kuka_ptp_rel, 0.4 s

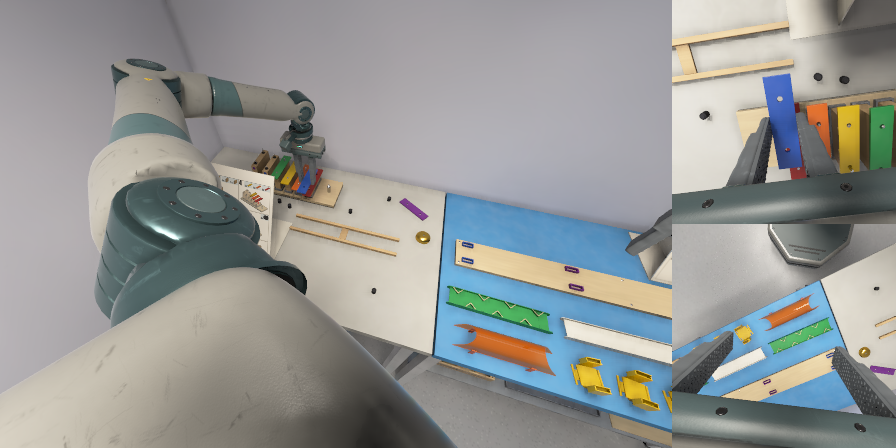R joints 112 31 -89 111 -68 95 -99, 511 -107 1268, 0 0 -100, 0 100 0, 128. L joints 51 83 -74 90 86 -67 41, 455 654 908, 0 -1 -100, -56 83 -1, 32. Torso joints 830. Base. Head 51 52. Camera 102 61 1548, 38 47 -80, 78 -63 0

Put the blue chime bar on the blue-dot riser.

R: PTP_REL {A1 -0.02, A2 0.04, A3 -0.01, A4 -0.02, A5 -0.01, A6 0.00, A7 -0.06}
L: PTP_REL {A1 -1.38, A2 0.08, A3 2.30, A4 -18.95, A5 7.72, A6 -1.38, A7 -20.64}
L: GRIP(30.2)
